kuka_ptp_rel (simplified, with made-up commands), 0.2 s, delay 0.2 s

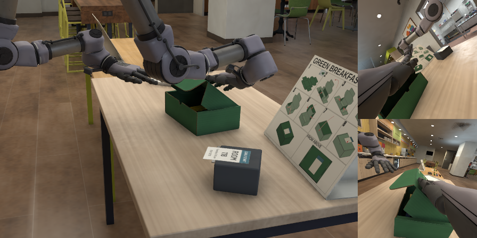R joints 22 0 73 56 -93 -52, 483 -93 916, -33 37 -87, 44 87 21, 29, tips 52 105 75, 30 145 96, 5 154 102, -20 145 98, -44 120 88. L joints -21 6 117 65 -66 -70, 333 110 909, 22 -41 -88, -41 78 -47, 28, tips 55 -104 74, 30 -141 100, 5 -153 102, -20 -142 101, -44 -120 88. Torso joints 591. Base. Camera -422 -1040 1345, 59 73 -35, 78 -63 1

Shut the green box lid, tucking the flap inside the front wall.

R: PTP_REL {A1 0.28, A2 0.17, A3 -0.25, A4 0.09, A5 -0.02, A6 -0.06}
R: GRIP(27.7)
R: SET_thumb({thumb_x 1.9, thumb_y 0.3, thumb_z 0.0})
L: PTP_REL {A1 0.27, A2 -0.33, A3 -0.17, A4 -0.21, A5 -0.13, A6 -0.06}
L: GRIP(28.0)
